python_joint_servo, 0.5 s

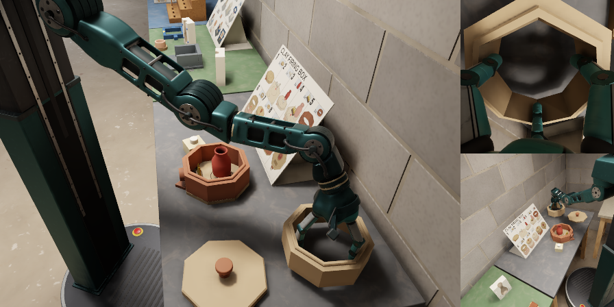R joints 3 53 37 -19 -55 -149, 701 -63 71, 0 0 -100, -89 46 0, 118, tips 0 -68 154, 56 33 156, -59 34 155. Torso joints 658. Base. Camera 668 -615 725, -27 73 -62, 94 34 -1
arm.servo_j([0.055, 0.930, 0.650, -0.332, -0.953, -2.607])
arm.gripper.move(0.118)
arm.move_thumb(0.000, -0.068, 0.154)
arm.move_index(0.056, 0.033, 0.156)
arm.move_middle(-0.059, 0.034, 0.155)
torso.move(0.658)
base.move(0.000, 0.000, 0.000)

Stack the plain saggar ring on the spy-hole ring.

arm.servo_j([0.055, 0.912, 0.708, -0.323, -0.988, -2.621])
arm.gripper.move(0.148)
arm.move_thumb(0.000, -0.103, 0.139)
arm.move_index(0.098, 0.057, 0.133)
arm.move_middle(-0.097, 0.056, 0.134)
torso.move(0.711)
